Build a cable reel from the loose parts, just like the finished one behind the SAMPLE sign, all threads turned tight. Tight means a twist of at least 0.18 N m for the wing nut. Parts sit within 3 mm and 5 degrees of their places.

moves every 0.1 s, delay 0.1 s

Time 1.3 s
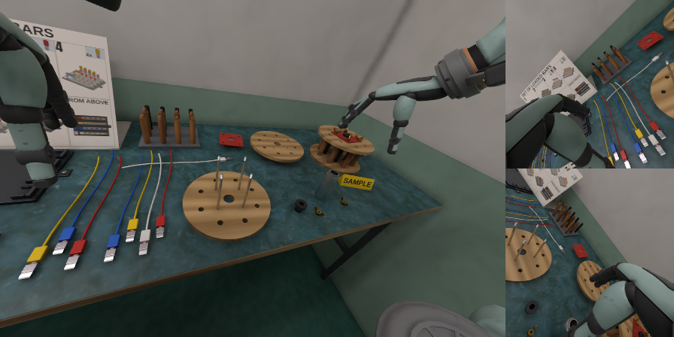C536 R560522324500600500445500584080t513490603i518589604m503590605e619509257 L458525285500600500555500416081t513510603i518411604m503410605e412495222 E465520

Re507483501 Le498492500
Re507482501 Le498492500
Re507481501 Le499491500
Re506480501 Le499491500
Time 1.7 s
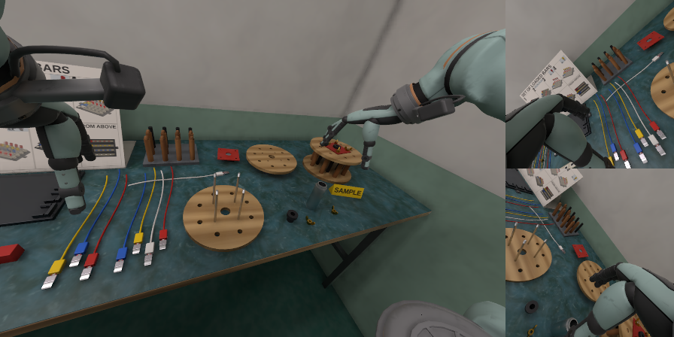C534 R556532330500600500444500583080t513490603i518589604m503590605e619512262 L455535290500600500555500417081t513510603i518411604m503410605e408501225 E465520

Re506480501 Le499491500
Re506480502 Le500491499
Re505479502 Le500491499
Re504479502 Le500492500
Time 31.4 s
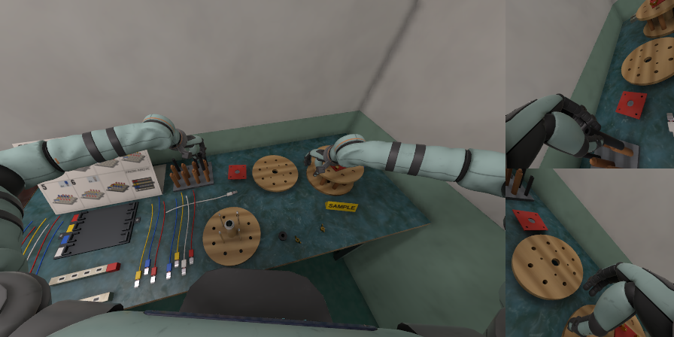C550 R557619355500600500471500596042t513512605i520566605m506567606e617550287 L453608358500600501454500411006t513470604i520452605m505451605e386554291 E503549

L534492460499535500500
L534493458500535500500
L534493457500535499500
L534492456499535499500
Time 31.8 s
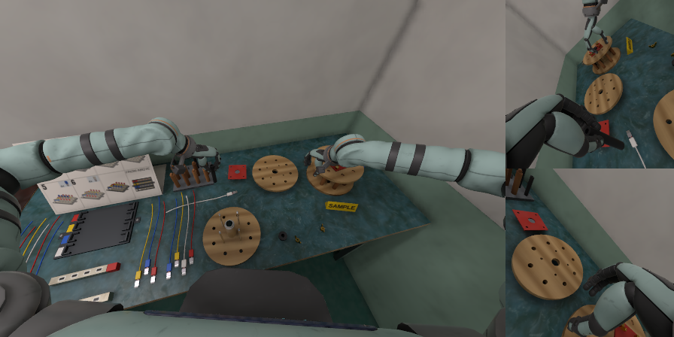C550 R557619355500600500471500596042t513512605i520566605m506567606e617550287 L468605341500600501416500446006t513470604i520452605m505451605e385553291 E503549

L534493455499534500500
L533494455499534500500
L528500462499530499500
L521509471499522499500
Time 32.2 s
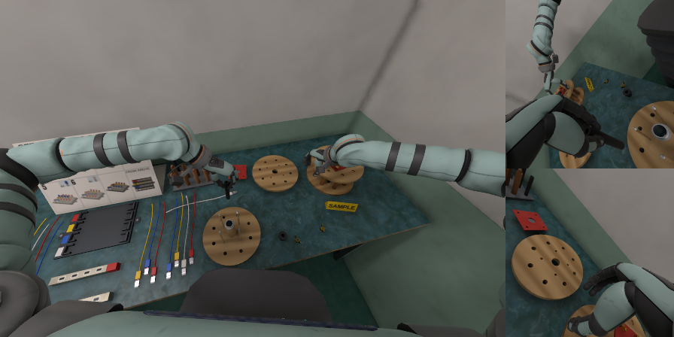C550 R557619355500600500471500596042t513512605i520566605m506567606e617550287 L482603322500600501400500494006t513470604i520452605m505451605e390554296 E503549

L513516482500513500500
L505519492500506500500
L501515497
hold
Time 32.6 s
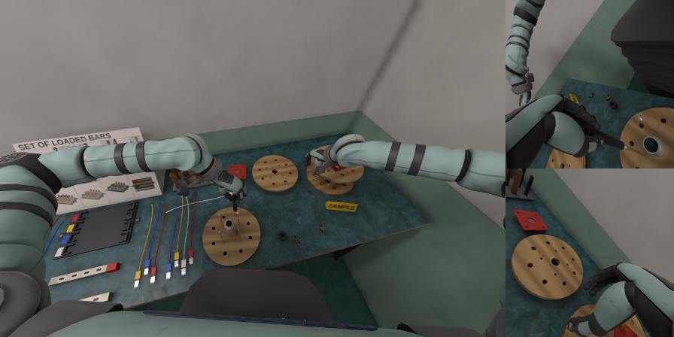C550 R557619355500600500471500596042t513512605i520566605m506567606e616550287 L486610316500600500401500511006t513470604i520452605m505451605e394560299 E503549

hold
hold
L500501500501500498500
L500503500502500496500
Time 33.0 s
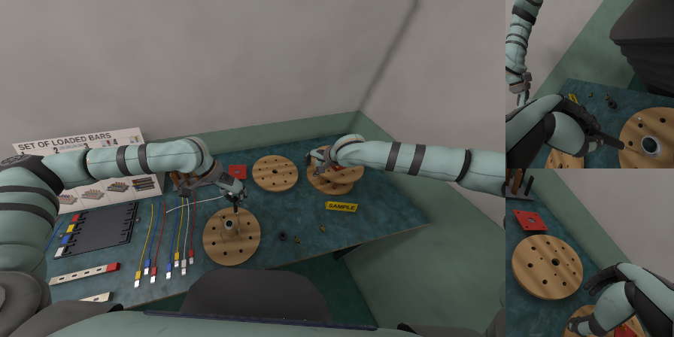C550 R557619355500600500471500596042t513512605i520566605m506567606e617550287 L487611316501600500401501511006t513470604i520452605m505451605e395561299 E503549

hold
hold
hold
hold
L500499499501500500500
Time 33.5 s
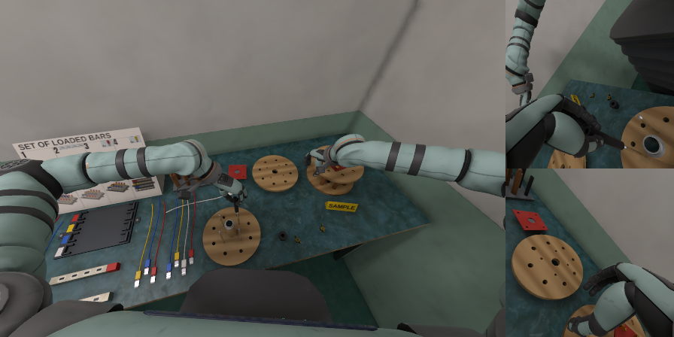C550 R557619355500600500471500596042t513512605i520566605m506567606e617550287 L487612317504600502401504511006t513470604i520452605m505451605e394563297 E503549

L499500498501500499500
L499502498
L500505499
L500506499
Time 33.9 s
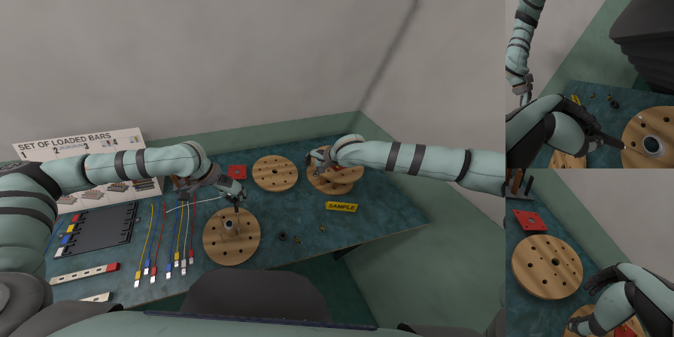C550 R557619355500600500471500596042t513512605i520566605m506567606e617550287 L487613316505600503401504511006t513470604i520452605m505451605e393564297 E503549

L500505499
L500503499
hold
hold
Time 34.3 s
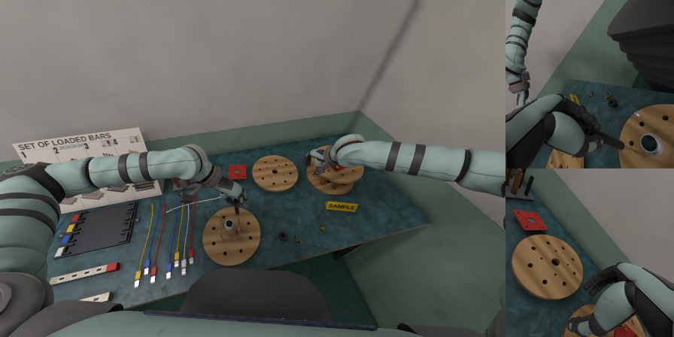C550 R557619355500600500471500596042t513512605i520566605m506567606e617550287 L487616316505600503401504511006t513470604i520452605m505451605e394565296 E503549

hold
L499507499
L500518499
L500529499t501491498m500505497
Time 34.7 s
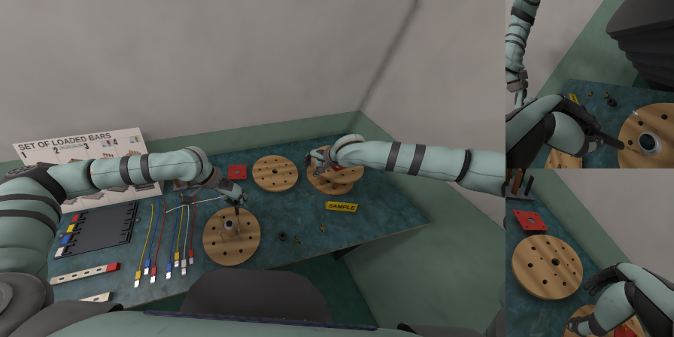C550 R557619355500600500471500596042t513512605i520566605m506567606e617550287 L487617316505600503401504511006t513470604i520452605m505451605e394566296 E503549

L500537499
L499540499
L499536498
L500525498
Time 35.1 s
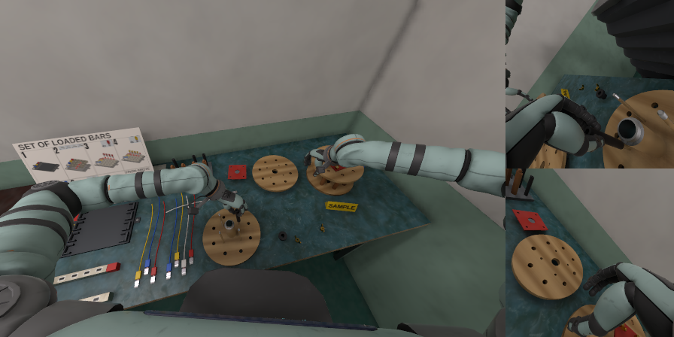C550 R557619355500600500471500596042t513512605i520566605m506567606e617550287 L487635317505600502401504511006t513470605i520452605m505451605e396576294 E503549

L500514499
L500505499
hold
hold
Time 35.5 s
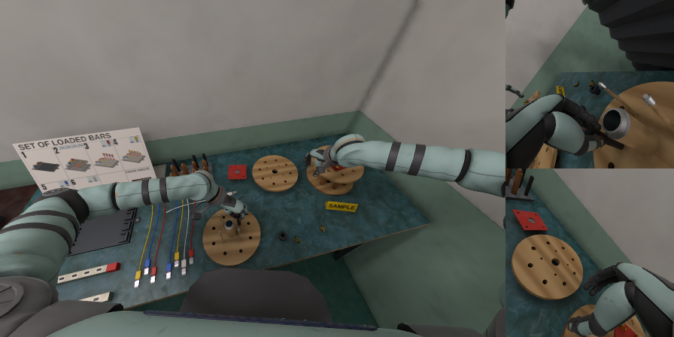C550 R557619355500600500471500596042t513512605i520566605m506567606e617550287 L487641317505600503401504511006t513470605i520452605m505451605e397580292 E503549

L500499499t501495498i499502499m500502499
Lt500499500i500501500m500501500
Lt500501500i500499500m500499500
Lt500502500i500498500m500498500
L499499499t500502500i500498500m500497500
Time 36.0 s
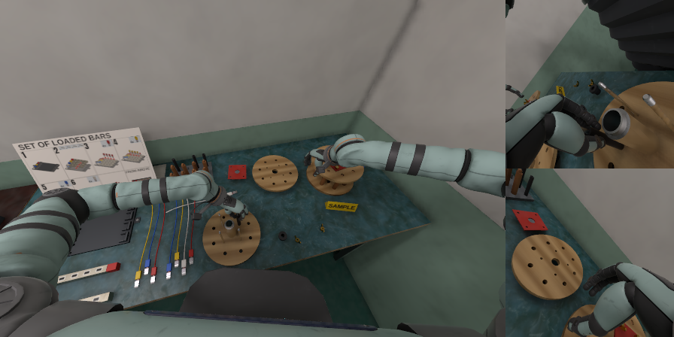C550 R557619355500600500471500596042t513512605i520566605m506567606e617550287 L487641317505600503401504511008t513471605i520451605m505450605e397580292 E503549

Lt500503500i500497500m500497500
Lt500508500i500492500m500492500
Lt500507500i500493500m500494500
Lm500496500
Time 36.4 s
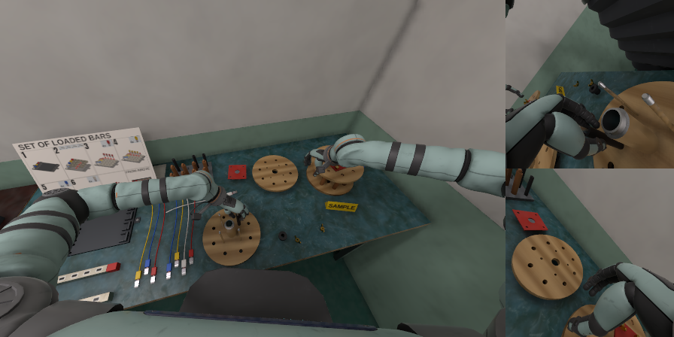C550 R557619355500600500471500596042t513512605i520566605m506567606e617550287 L487641317505600503401504511018t513476605i520446605m505445605e397580292 E503549

Lt500502499
hold
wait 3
L500498499
L500497499
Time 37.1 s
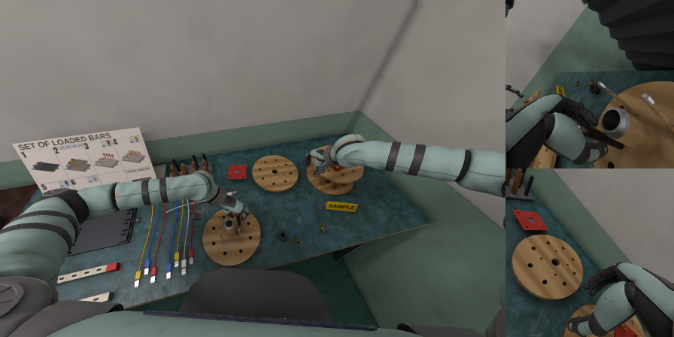C550 R557619355500600500471500596042t513512605i520566605m506567606e617550287 L487641317505600503401504511025t513479604i520442605m505442605e397580292 E503549

L500492499
L500486499
L500474499
L500458499
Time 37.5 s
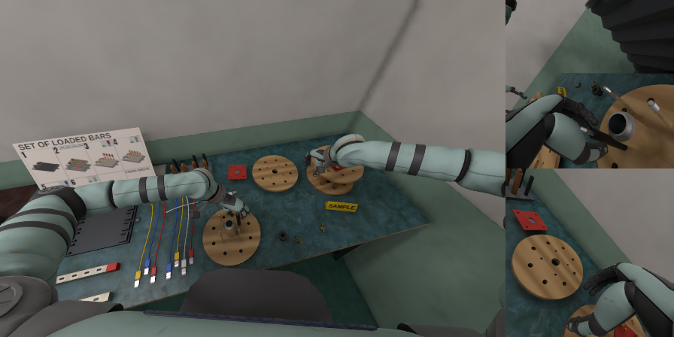C550 R557619355500600500471500596042t513512605i520566605m506567606e617550287 L487637316505600503401504511025t513479604i520442605m505442605e397579292 E503549

L495452504500497500500
L488455513500492500500
L480466525499485500500
L471482538499478500500
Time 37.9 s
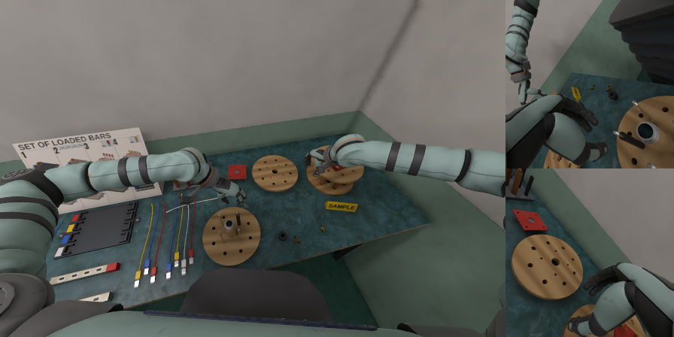C550 R557619355500600500471500596042t513512605i520566605m506567606e616550287 L483618321504600503400504502025t513479604i520442605m505442605e392567295 E503549

L465494546499474501500
L462500548499473501500
L462502548500472501500
L463503548500472501500
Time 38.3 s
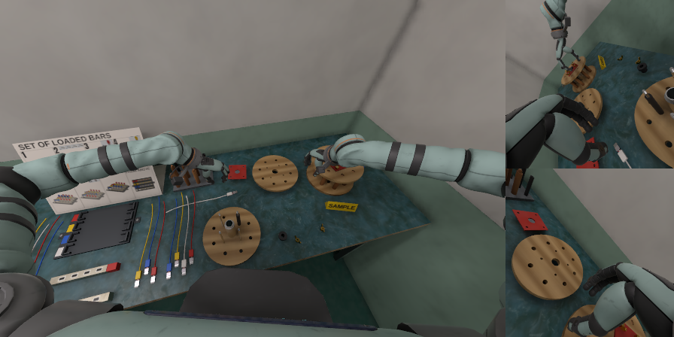C550 R557619355500600500471500596042t513512605i520566605m506567606e617550287 L470615338502600502405503469025t513479604i520442605m505442605e387561291 E503549

L463503549500472500500
L463502549500472500500
L462502549500472501500
L462503548500472501500
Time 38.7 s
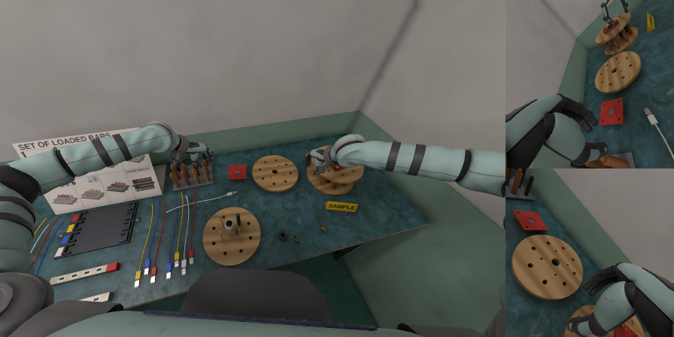C550 R557619355500600500471500596042t513512605i520566605m506567606e617550287 L452617363501600501430502429025t513479604i520442605m505442605e387560291 E503549

L463503548500472501500
L464505547500472501500
L469509540500476501500
L479516528500483501500
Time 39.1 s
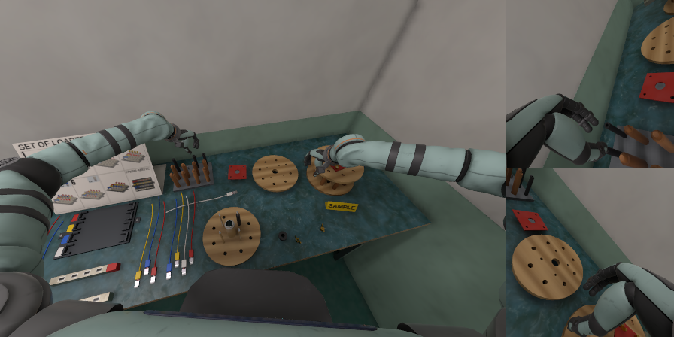C550 R557619355500600500471500596042t513512605i520566605m506567606e617550287 L435619384501600500464500407025t513479604i520442605m505442605e393561297 E503549

L488519516501490501500
L496519505e510508506
L500514500
L500505499
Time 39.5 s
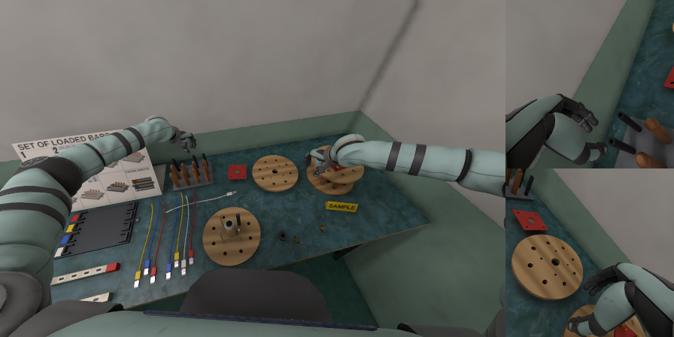C550 R557619355500600500471500596042t513512605i520566605m506567606e617550286 L431627390500600500476500403025t513479604i520442605m505442605e399564300 E503549

hold
hold
hold
L501506498
L502514498
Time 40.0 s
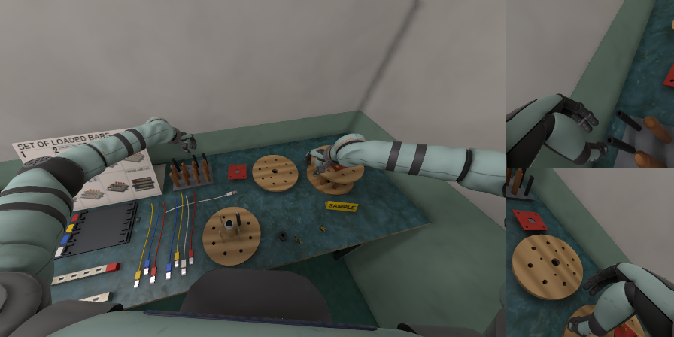C550 R557619355500600500471500596042t513512605i520566605m506567606e617550287 L431628390500600500476500403025t513479604i520442605m505442605e399565301 E503549

L501519498
L500521498
L501519498
L500514499500500500500
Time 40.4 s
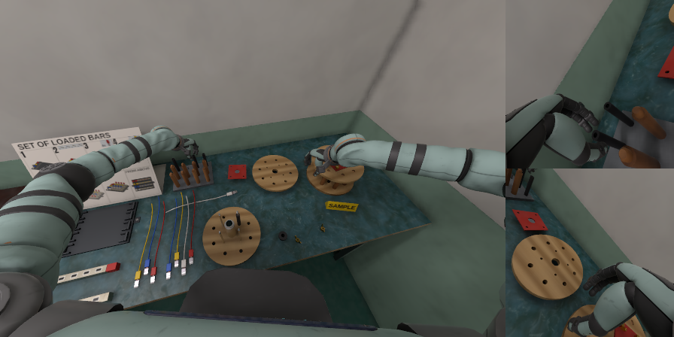C550 R557619355500600500471500596042t513512605i520566605m506567606e617550287 L431638390500600500476500403025t513479604i520442605m505442605e402570301 E503549

L500508498
hold
hold
hold
hold
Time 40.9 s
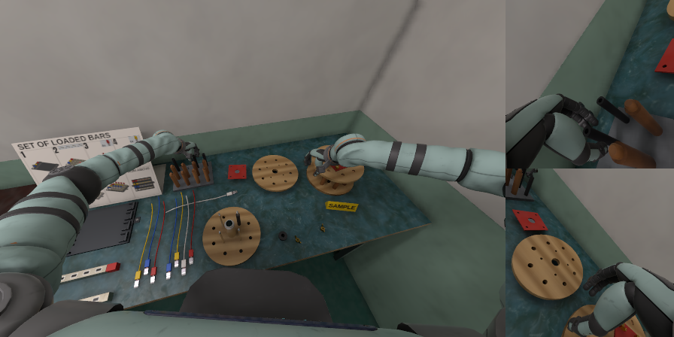C550 R557619355500600500471500596042t513512605i520566605m506567606e617550287 L431641390500600500476500403025t513479604i520442605m505442605e404572301 E503549

Lt500498500i500503500m500502500
Lt500496500i500505500m500505500
Li500505500
Lt499496500i500505500m500505500
Lt499497500i500505500m500505500
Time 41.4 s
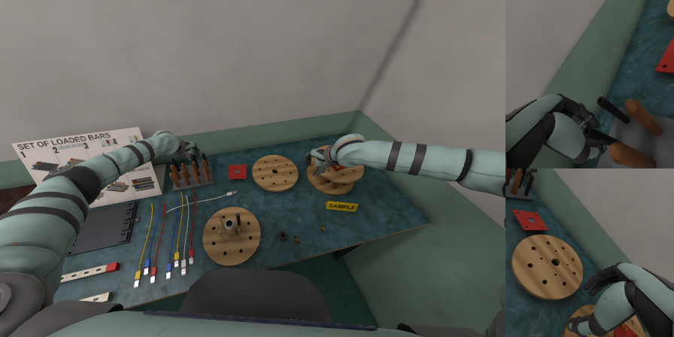C550 R557619355500600500471500596042t513512605i520566605m506567606e617550287 L431641390500600500476500403017t513476604i520447605m505447605e404572301 E503549

Lt500497500i500505500m500505500
L500498499t500497500i500506500m500505500
Lt500497500i500506500m500505500
Lt500501500i500506500m499500500
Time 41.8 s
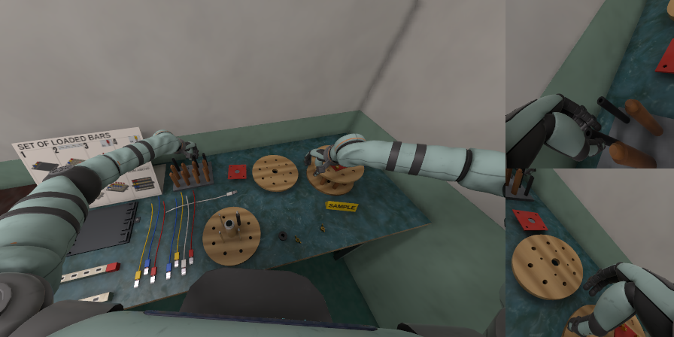C550 R557619355500600500471500596042t513512605i520566605m506567606e617550287 L431641390500600500476500403009t513474604i520453606m506451605e404572301 E503549

Lt500498499i499501499m500501499
Lt501493498i499502498m500503498
Lt501492498
L500497498t501494499m500502499
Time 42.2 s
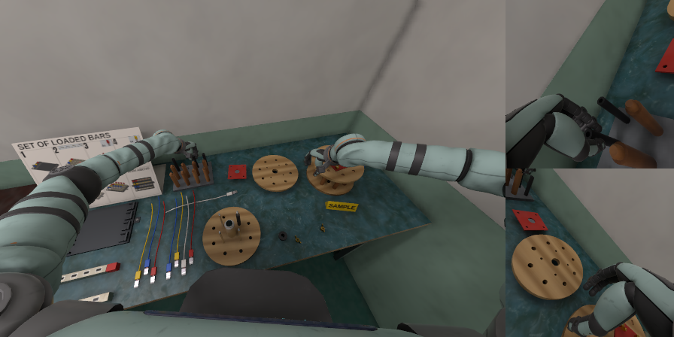C550 R557619355500600500471500596042t513512605i520566605m506567606e617550287 L431641390500600500476500403007t513473604i520455605m506452605e404572301 E503549

L500489498m500503499
L500479499
L501462498
L502448495500502500500
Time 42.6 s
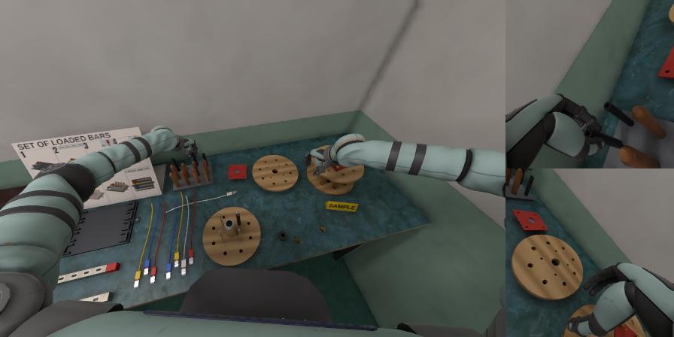C550 R557619355500600500471500596042t513512605i520566605m506567606e617550286 L431637390500600500476500403007t513473604i520454605m506452605e402570301 E503549

L507446484500510500500t500494498
L512453471500518500500t500493498i499503499m499504498
L518468459499526500500t501492498
L522482451499532500500m499505498
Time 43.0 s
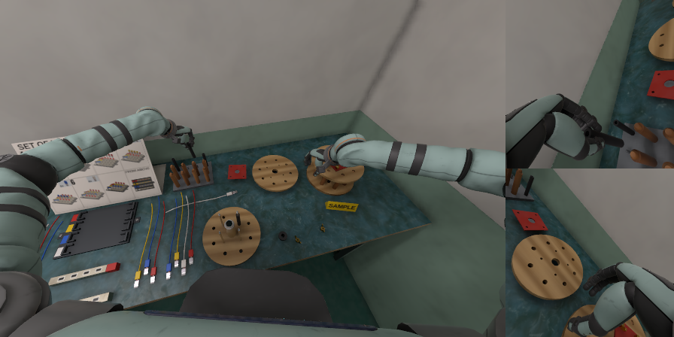C550 R557619355500600500471500596042t513512605i520566605m506567606e617550286 L434616383499600501463501407007t513472604i520454605m506452605e392559296 E503549

L524489447499534499500t501492498i499504499
L525492446499535499500e486495485
L525492447499535499500
L525491447499535500500
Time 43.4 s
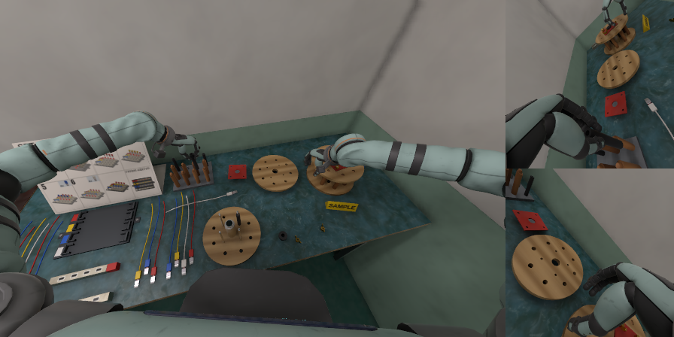C550 R557619355500600500471500596042t513512605i520566605m506567606e617550287 L446610359500600501419500441006t513472604i520454605m505453605e384556289 E503549

L525492446499535500500
L525492446499535499500
L525491447498535499500
L525492446498536500500
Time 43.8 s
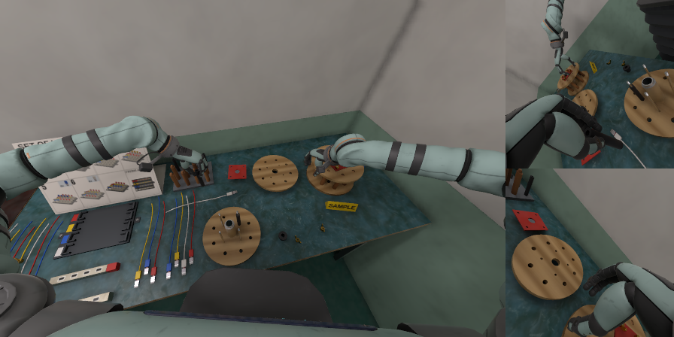C550 R557619355500600500471500596042t513512605i520566605m506567606e617550287 L456606336500600501401500489006t513472604i520454605m505453605e381555285 E503549

L525492447499535500500
L525492447499535500500
L525493447499535500500
L523495450499533500500
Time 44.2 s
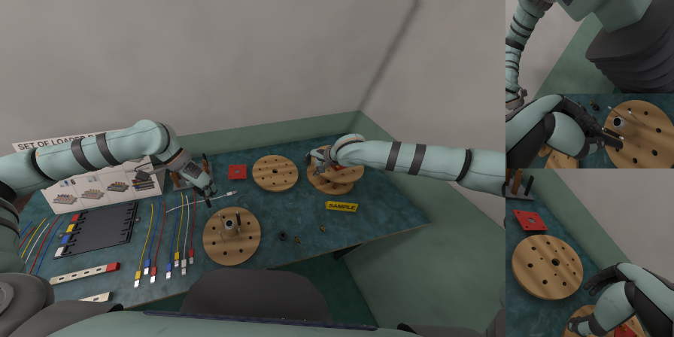C550 R557619355500600500471500596042t513512605i520566605m506567606e617550287 L466604316500600501406499534006t513472604i520454605m505453605e383556288 E503549

L518504460499526499500
L513514473499517499500
L507518486499509500500t500493498m500504498
L501518494t499495498i499503499
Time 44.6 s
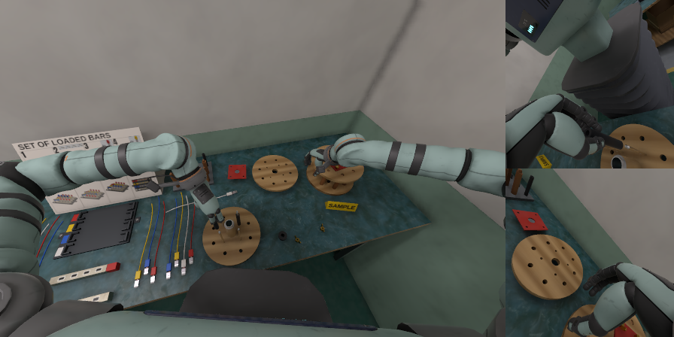C550 R557619355500600500471500596042t513512605i520566605m506567606e616550287 L474607299500600501427500568006t513472604i520454605m505453605e389561294 E503549

L500511498
hold
Lm500503499
hold
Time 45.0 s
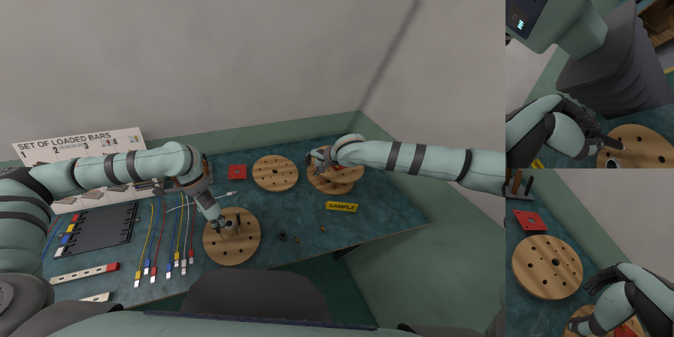C550 R557619355500600500471500596042t513512605i520566605m506567606e617550287 L474611298500600500428500569006t512473604i520455605m505453605e391564294 E503549

hold
L500500499501500500500
L501502499502500500500
L501502499t501494499i500502499m500504498
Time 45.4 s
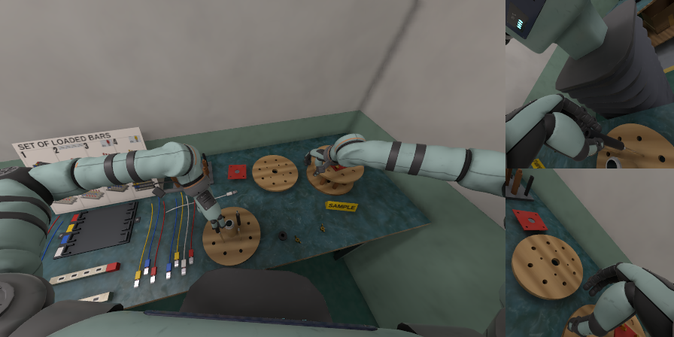C550 R557619355500600500471500596042t513512605i520566605m506567606e617550287 L474612298500600501428499569006t512472604i520455605m505452605e391564294 E503549

L500501499
L500502499
L500505499
L500506499
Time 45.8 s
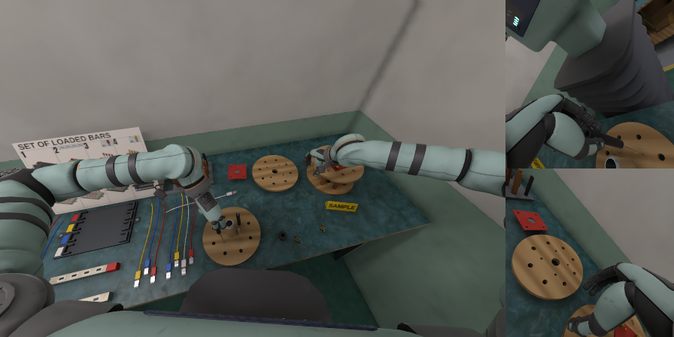C550 R557619355500600500471500596042t513512605i520566605m506567606e617550287 L474613299500600502428499569006t512472604i520455605m505453605e391565294 E503549

L499506499t501493498
Lt502492498
Lt502491497i499503499
Lm500504499
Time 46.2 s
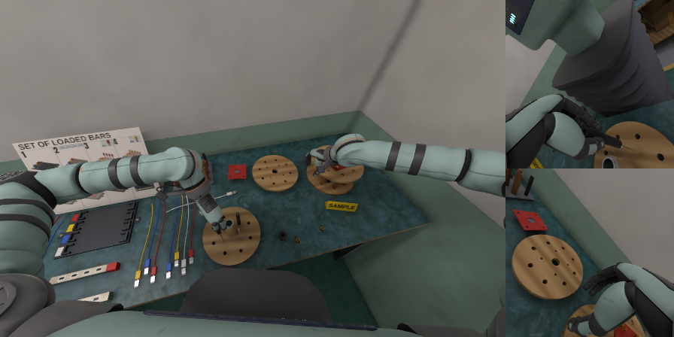C550 R557619355500600500471500596042t513512605i520566605m506567606e617550287 L474615299500600502428499569006t513472604i521454605m505453604e391567293 E503549

Li499504499
Lt501492498
L500498499
L500496499
L499495500
L499494499t500495499i499503499m500503499
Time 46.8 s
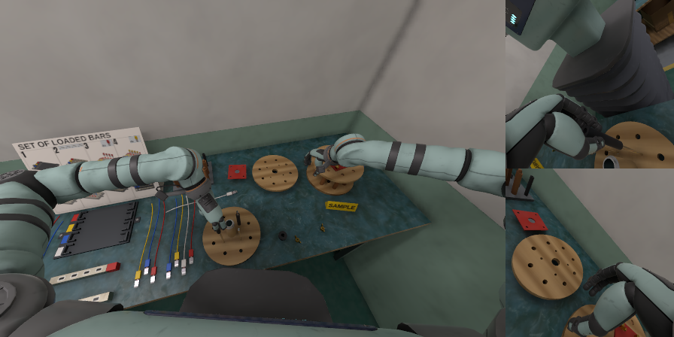C550 R557619355500600500471500596042t513512605i520566605m506567606e617550287 L474615299500600502428499569005t513472604i521454606m505453605e391566293 E503549

L500495498
hold
hold
hold
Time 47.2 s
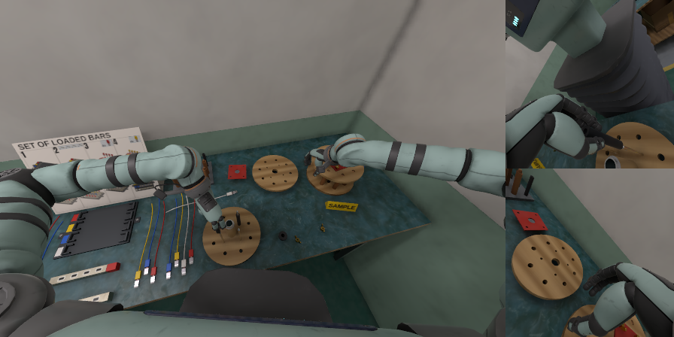C550 R557619355500600500471500596042t513512605i520566605m506567606e617550287 L474613298500600502428499569006t513472604i521454606m506453606e391565294 E503549

L500500500500500499500
L501500501499500498500
L501500500499500498500
hold
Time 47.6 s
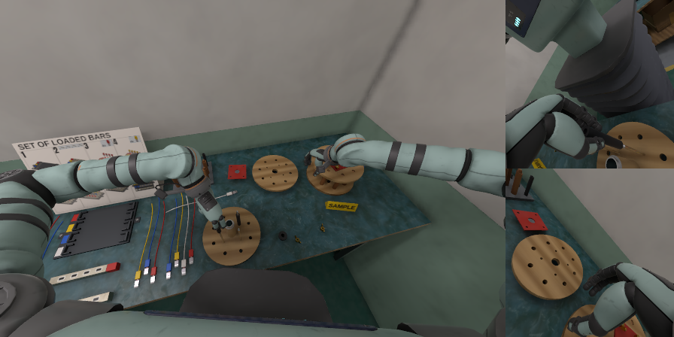C550 R557619355500600500471500596042t513512605i520566605m506567606e617550287 L475613299502600501428501569006t513472604i521454606m506453606e391566293 E503549

hold
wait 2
L499500499
L499503499
L500505499
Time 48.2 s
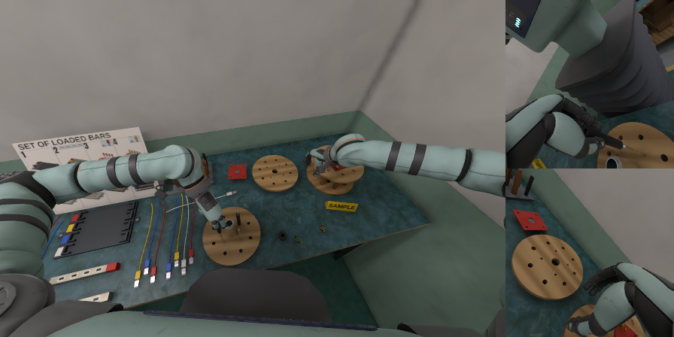C550 R557619355500600500471500596042t513512605i520566605m506567606e617550287 L475614299502600501428501569006t513472604i521454606m506453606e391566293 E503549

L500506499t501494498m499503498
L499505499
L499503499
L500500499
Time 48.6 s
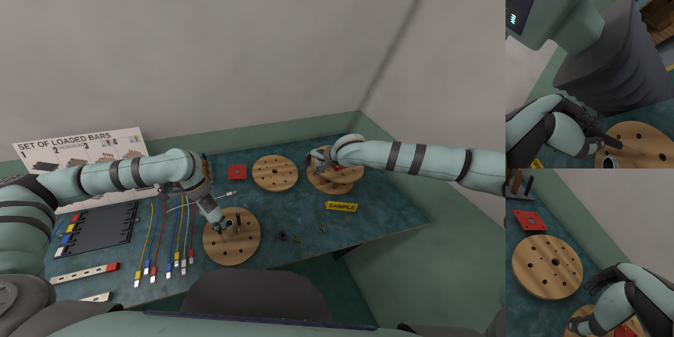C550 R557619355500600500471500596042t513512605i520566605m506567606e617550287 L475616299502600501428501569006t513472604i521454606m505453605e391568292 E503549

hold
hold
L500508499
L500518499
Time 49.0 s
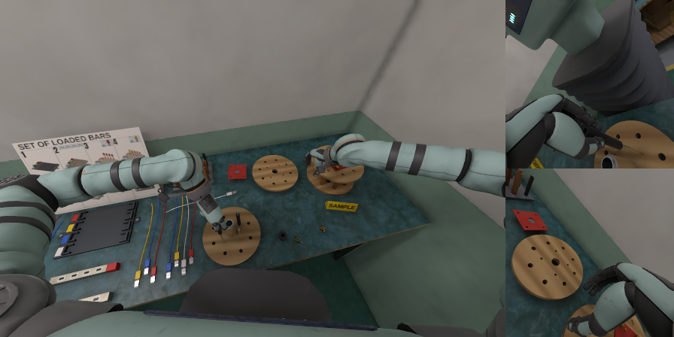C550 R557619355500600500471500596042t513512605i520566605m506567606e617550287 L475617299502600501428501569006t513472604i521454606m505453605e391568292 E503549

L499530499
L500538499
L500540498
L500536498t501493498i499504499
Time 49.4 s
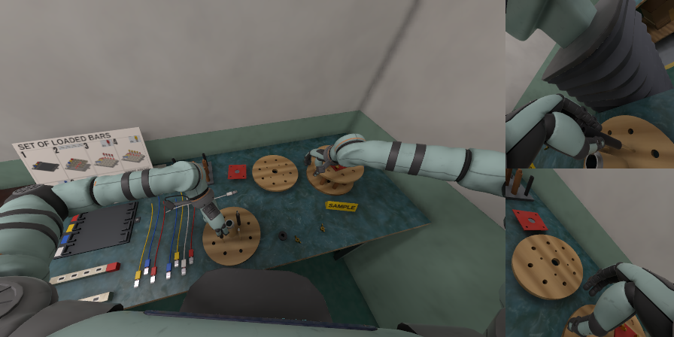C550 R557619355500600500471500596042t513512605i520566605m506567606e617550287 L475630299502600500428501569006t513472604i521454606m505454605e392576290 E503549

L500526499t501492498
L500514499i498505498
L500505499t501493498i498504498
Lt500495498m500502499
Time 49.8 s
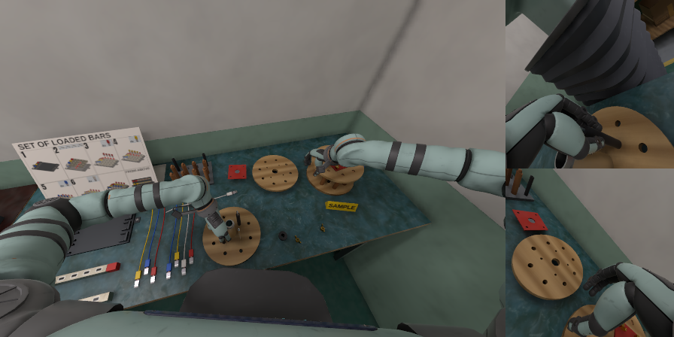C550 R557619355500600500471500596042t513512605i520566605m506567606e617550287 L475642299502600500428501569005t513472604i521454606m505454605e395583287 E503549

Li499503499
hold
Lt500496499i500503499m500501500
Lt500499500i500501500
L500499499t500501500i500499500m500499500
